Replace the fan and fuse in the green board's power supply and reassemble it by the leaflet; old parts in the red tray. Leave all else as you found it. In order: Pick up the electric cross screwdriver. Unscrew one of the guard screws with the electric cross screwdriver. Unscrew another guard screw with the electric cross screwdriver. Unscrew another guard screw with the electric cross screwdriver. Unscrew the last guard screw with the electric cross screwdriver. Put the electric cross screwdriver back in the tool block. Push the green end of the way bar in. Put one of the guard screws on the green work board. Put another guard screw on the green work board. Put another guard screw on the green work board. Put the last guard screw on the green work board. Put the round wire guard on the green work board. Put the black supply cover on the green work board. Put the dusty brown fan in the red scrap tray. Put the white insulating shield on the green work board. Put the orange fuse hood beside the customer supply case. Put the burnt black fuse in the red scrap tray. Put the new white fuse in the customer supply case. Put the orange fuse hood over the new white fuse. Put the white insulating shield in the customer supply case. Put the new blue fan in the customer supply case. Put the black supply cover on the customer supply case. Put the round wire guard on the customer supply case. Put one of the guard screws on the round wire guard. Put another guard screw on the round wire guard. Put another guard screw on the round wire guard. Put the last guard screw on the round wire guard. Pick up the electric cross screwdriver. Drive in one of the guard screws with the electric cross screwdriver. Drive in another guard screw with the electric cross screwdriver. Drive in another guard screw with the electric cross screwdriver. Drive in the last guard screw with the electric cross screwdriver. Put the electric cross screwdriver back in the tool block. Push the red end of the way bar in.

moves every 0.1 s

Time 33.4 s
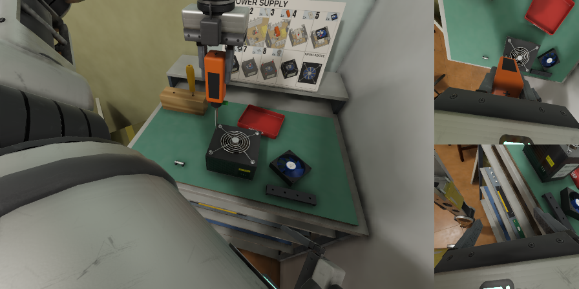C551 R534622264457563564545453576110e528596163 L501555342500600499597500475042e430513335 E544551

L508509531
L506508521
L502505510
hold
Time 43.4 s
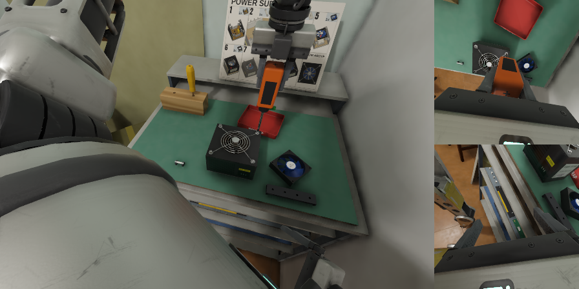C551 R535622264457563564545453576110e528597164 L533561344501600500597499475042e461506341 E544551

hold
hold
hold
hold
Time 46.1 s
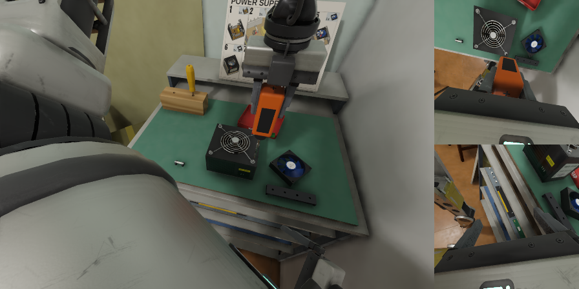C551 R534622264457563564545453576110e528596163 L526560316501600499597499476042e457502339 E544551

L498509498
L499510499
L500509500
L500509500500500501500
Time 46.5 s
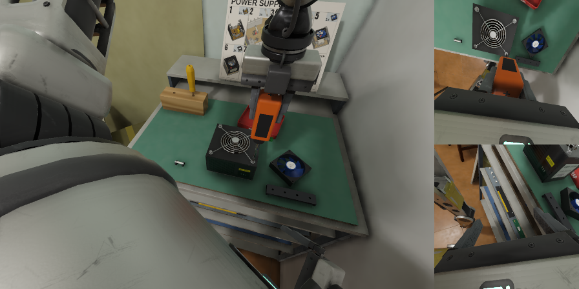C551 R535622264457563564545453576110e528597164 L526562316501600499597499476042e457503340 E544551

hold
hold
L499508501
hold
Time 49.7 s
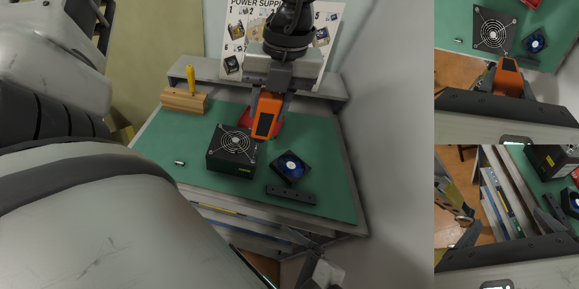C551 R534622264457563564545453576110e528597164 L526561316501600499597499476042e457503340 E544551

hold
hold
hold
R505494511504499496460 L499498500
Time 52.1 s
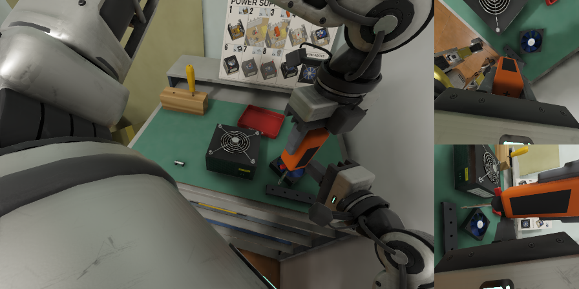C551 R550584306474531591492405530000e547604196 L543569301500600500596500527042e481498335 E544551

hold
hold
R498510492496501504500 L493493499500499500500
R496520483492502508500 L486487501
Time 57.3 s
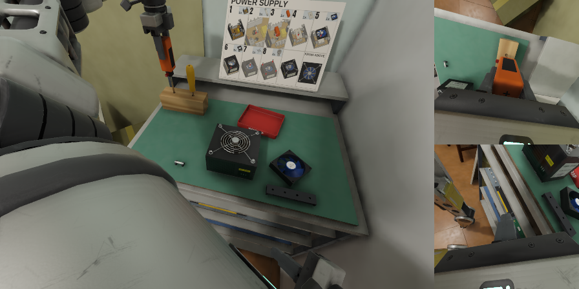C551 R535622264457563565545453576000e529596163 L455570406500600500526500597042e433517338 E544551

L500521500
L500524500
L500521500
L500516500
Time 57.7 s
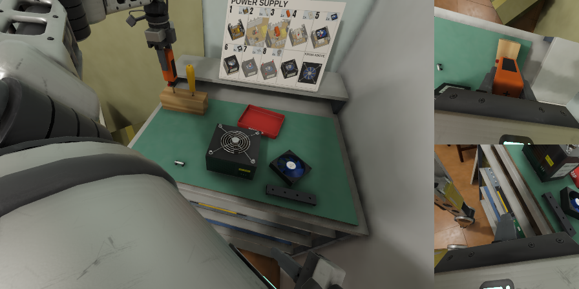C551 R535622264457563565545453576000e529596163 L455580406500600500526500597042e433521338 E544551

L500511500
L500505500
L500501500
hold
hold
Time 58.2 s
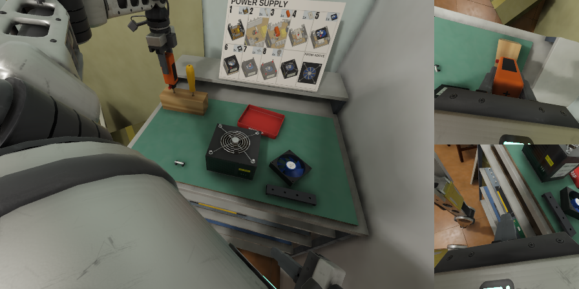C551 R535622264457563565545453576000e529596163 L455583406500600500526500597042e433522338 E544551

L500501500500500500520
hold
hold
hold
L500492500
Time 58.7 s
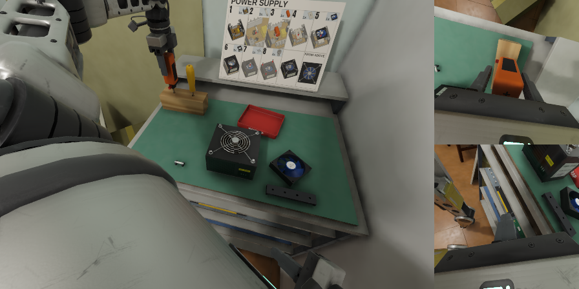C551 R535622264457563565545453576000e529596163 L456583406500600500526500597062e433522338 E544551

L500477500
L501464499500501499500
L503456497500503500500
L505459495500505500500
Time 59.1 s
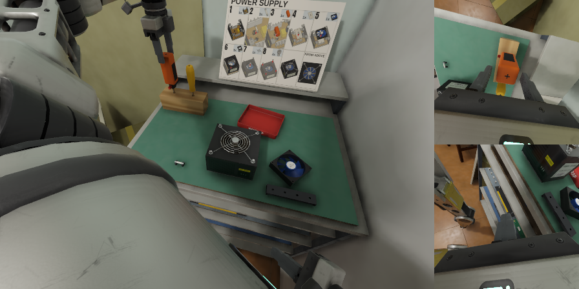C551 R535622264457563565545453576000e529596163 L456569406500600500528500596062e432518337 E544551

L507471492500508500500
L508487490500510500500
L510500489500512500500
L512507486500514500500
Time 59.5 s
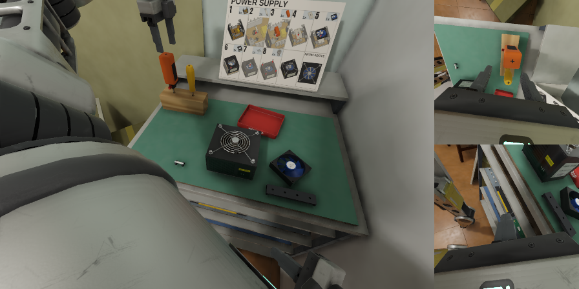C551 R535622264457563565545453576000e529596163 L459561402500600500539500592062e430516336 E544551

L514511484500516500500
L515512483499518500500
L516513482499519500500
L516513482500519500500
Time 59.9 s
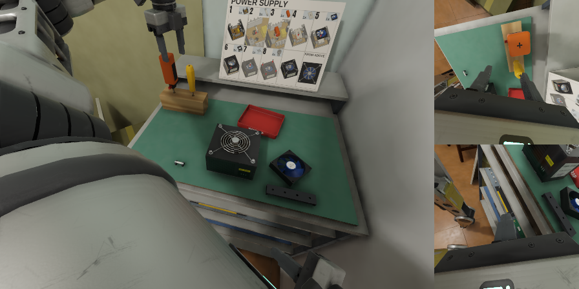C551 R535622264457563565545453576000e529596163 L466566394500600500565500576062e426519334 E544551

L516512482500518500500
L516512482500518500500
L516513482499518499500
L515513482499518499500e498500499
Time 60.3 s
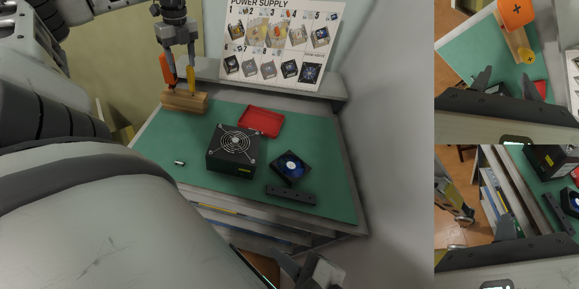C551 R535622264457563565545453576000e529596163 L473572386500600500583500555062e424521333 E544551

L515512482500518500500
L516511483500519500500
L516513483500519500500
L516513482500518500500
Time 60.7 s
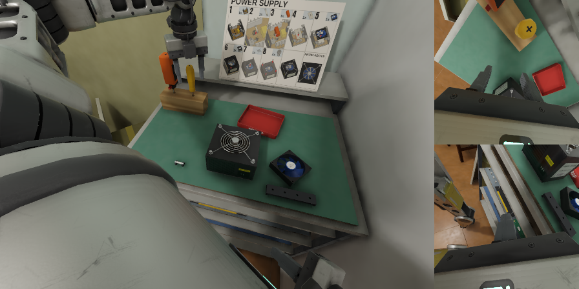C551 R535622264457563565545453576000e529596163 L480578378500600500596500529062e423522333 E544551

L515512482499518500500
L515512482499518500500
L516512482500518499500
L516512482500518499500
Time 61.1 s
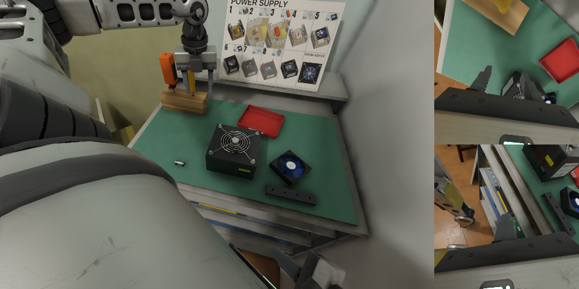C551 R535622264457563565545453576000e529596163 L486583371500600500600500505062e425522334 E544551

L516512483500518500500
L516513483500519500500
L515513482500519500500
L515512482499518500500e508497504
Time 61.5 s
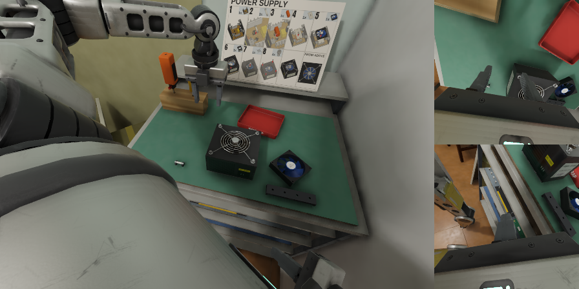C551 R535622264457563565545453576000e528596163 L494589362500600500596500473062e428522336 E544551

L516512482499518500500e511495505
L516512483500518500500e511497505
L514512483500517500500e511499505
L512512486500514499500
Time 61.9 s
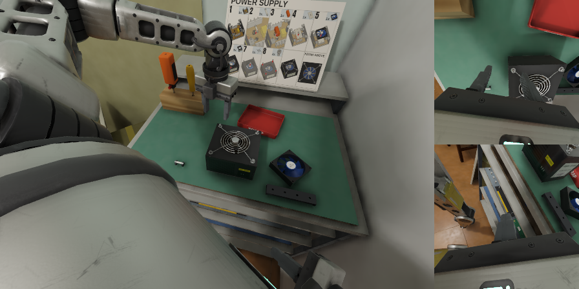C551 R535622264457563565545453576000e529596163 L501594354499600500585500448062e433521338 E544551

L509512490500511499500
L505510494500506500500
hold
hold
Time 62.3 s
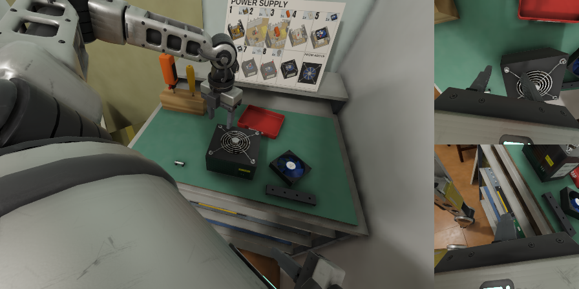C551 R535622264457563565545453576000e528596163 L503599351500600500579500439062e436522339 E544551

L500500500500500500500
hold
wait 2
L500503500500500500460
L500506500500501499460
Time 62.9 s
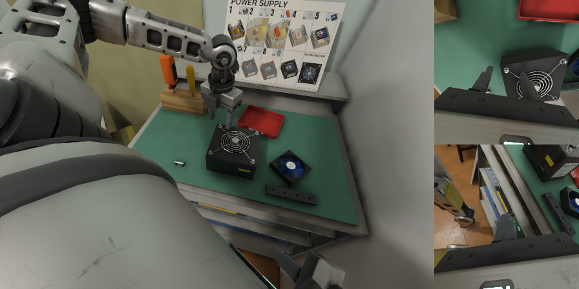C551 R535622264457563565545453576000e529596163 L504599351500600500579500439041e436522340 E544551

L500508500500501500464e501506501
L500508500500500500500e501508501
hold
hold
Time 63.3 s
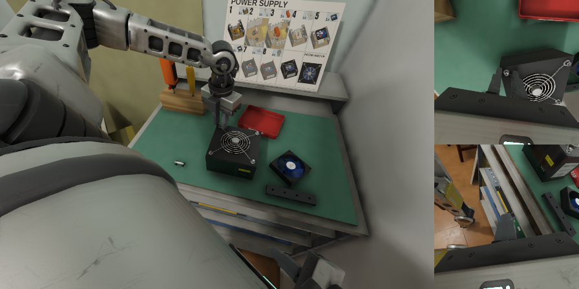C551 R535622264457563565545453576000e529596163 L504602351500600500579500438021e436524340 E544551

hold
L500500500
hold
hold
L500500500500500500479
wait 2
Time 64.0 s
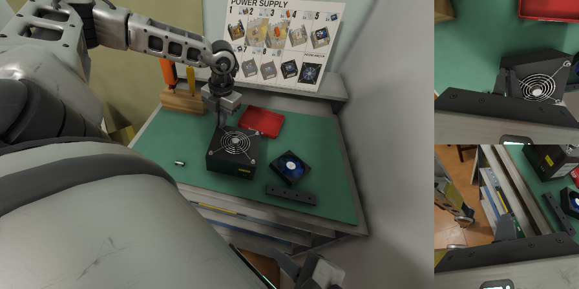C551 R535622264457563565545453576000e529596163 L504602351500600500579499438007e436524340 E544551

hold
L500500500500488500500
L500500500500466500500
L500500500500451500500
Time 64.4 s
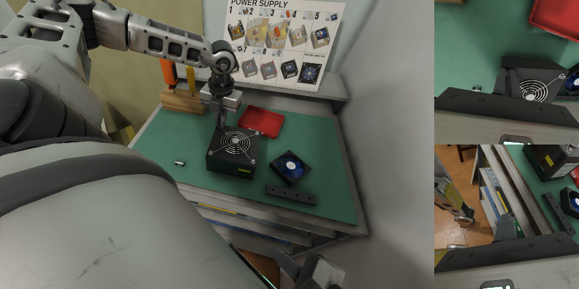C551 R535622264457563565545453576000e529596163 L504602351500600500595500468007e436524340 E544551

L500500500500447500500
L500499499500455500500e501498500
L501498499500469500500
L501495499500479500500
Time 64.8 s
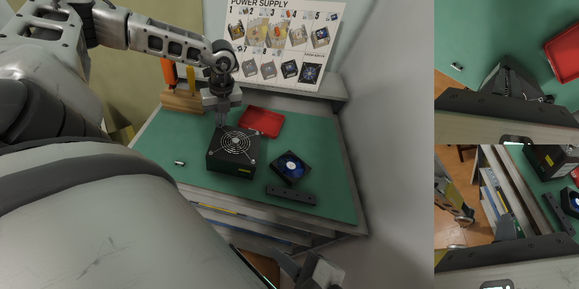C551 R535622264457563565545453576000e529596163 L503601351500600500596500527007e436524340 E544551

L501492499500482499500
L501490500500486499500
L500488500
L504487496500500500500
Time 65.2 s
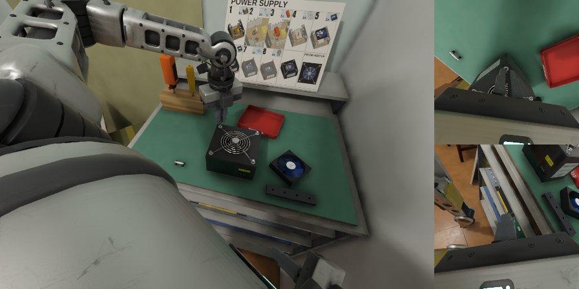C551 R535622264457563565545453576000e529596163 L504597351501600500591499542007e435523339 E544551

L512487490500504500500
L523491482500507501500
L532496474500510500500e531489508
L537501468499511500500e538492509
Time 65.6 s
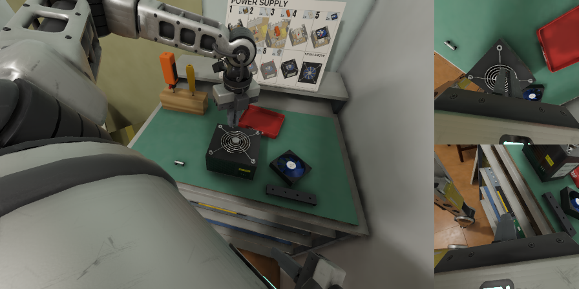C551 R535622264457563565546453576000e528596163 L515593342500600501595500531007e443519341 E544551

L538503468500511500500e541496508
L538507468500512500500e543497506
L538508468500512499500e546498502
L538507468499511499500
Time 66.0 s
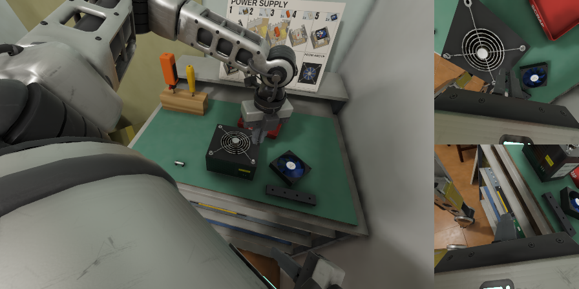C551 R535622264457563565546453576000e528596163 L532596327500600500599500513007e463518344 E544551

L538507468499512500500
L538509468500512500500
L538510468500511499500
L537511469500511499500
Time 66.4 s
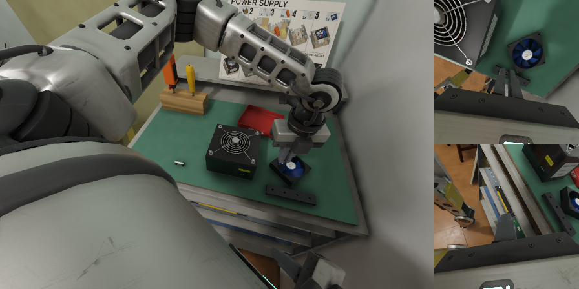C551 R535622264457563565545453576000e528596163 L546600315500600500600500498007e484521341 E544551

L536513469500512499500
L536515470500511499500e544510480
L535519471500510500500
L528522476500509500500
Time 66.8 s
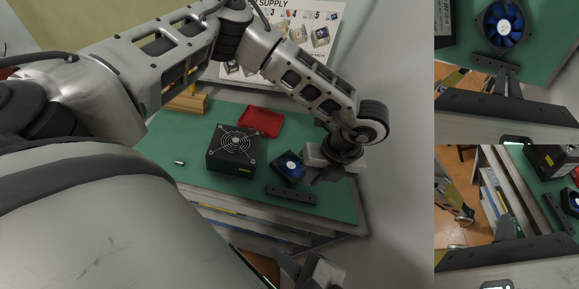C551 R535622264457563565546453576000e528596163 L564608300499600500598501479007e503526333 E544551

L519523483500506499500
L511520491500503499500
L504512497
L501505500
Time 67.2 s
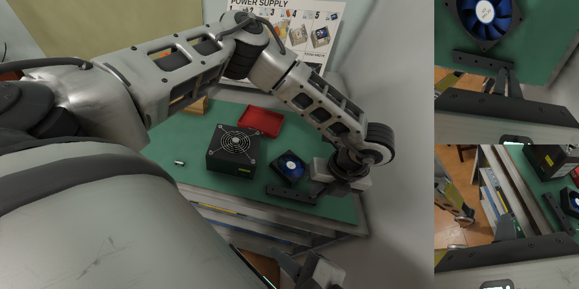C551 R535622264457563565545453576000e528597163 L568615296500600500597500475007e509532328 E544551

hold
hold
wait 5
L499502500
L499504501
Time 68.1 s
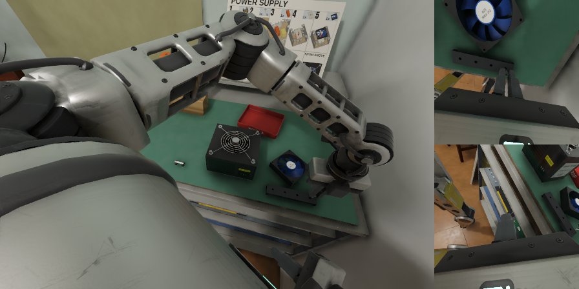C551 R535622264457563565545453576000e529596163 L568615296500600500597500475007e509532328 E544551

L498505501
L498505501
L499506500
L500506500
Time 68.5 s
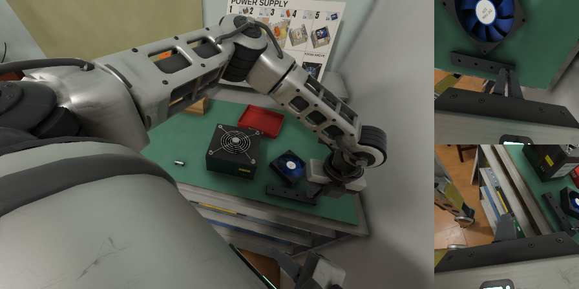C551 R535622264457563565545453576000e529596163 L567618297500600500597500475007e509533328 E544551

L500506500
L500506500
L500505500
L500505500
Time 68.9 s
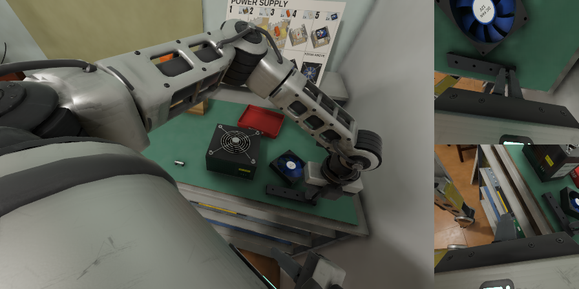C551 R535622264457563565545453576000e529596163 L567620297500600500597500475007e509535328 E544551

hold
L500501500
hold
hold
L500501500500500500514
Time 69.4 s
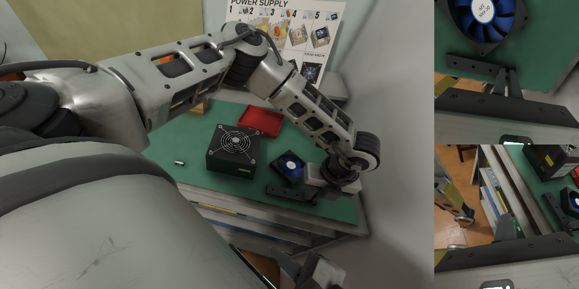C551 R535622264457563565545453576000e529596163 L567621297500600500597500475007e509535327 E544551

hold
hold
hold
L500497500
L500492500
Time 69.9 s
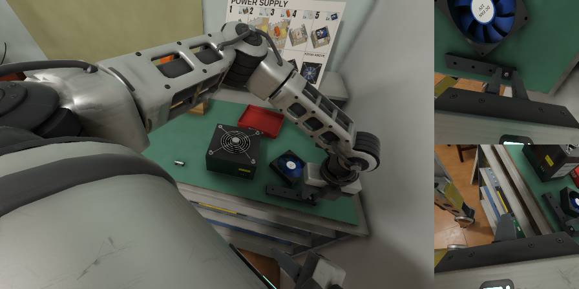C551 R535622264457563565545453576000e529596163 L567621297500600500597500475021e509535327 E544551

L498485504500501500500
L491478513500504500500
L482475524500506500500
L474476534500508500500
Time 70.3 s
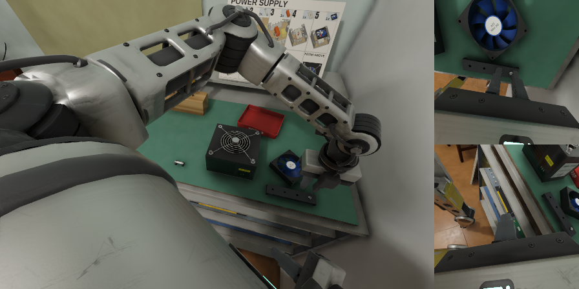C551 R535622264457563565546453576000e528596163 L563612302500600500595500470021e503529332 E544551

L471480540500510500500
L469483542500511500500e460485518
L468485542500511501500
L468485542500511501500
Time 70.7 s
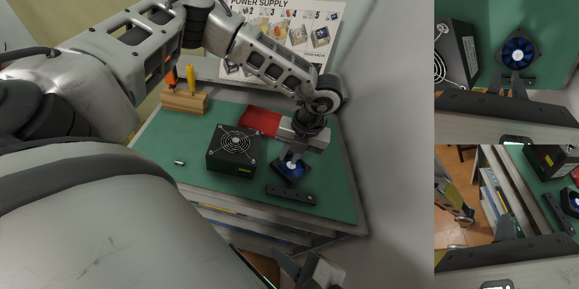C551 R535622264457563565546453576000e529596163 L550604321501600500589499455021e485523341 E544551

L469487543500511501500
L470489541500510500500
L473491536500509500500
L479495527500507501500
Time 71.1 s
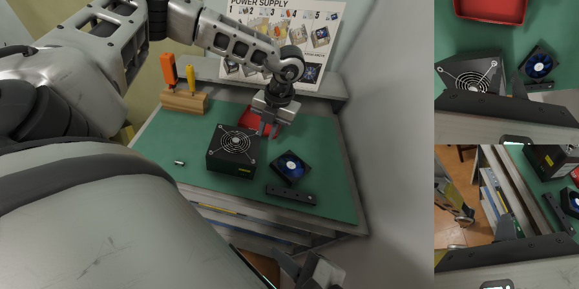C551 R535622264457563565545453576000e529596163 L537599338501600499581499442021e468522344 E544551

L487499518501505501500
L494500509
hold
hold
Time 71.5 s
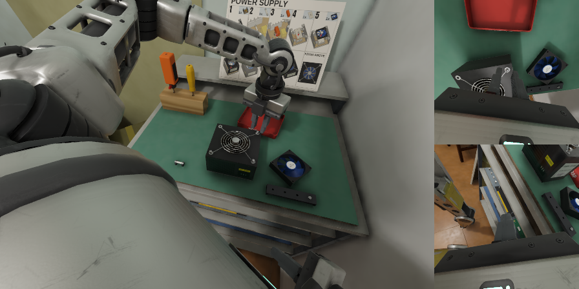C551 R535622264457563565545453576000e529596163 L533598343500600500579500438021e464522344 E544551

hold
hold
L501503500
L502506499
L501508499
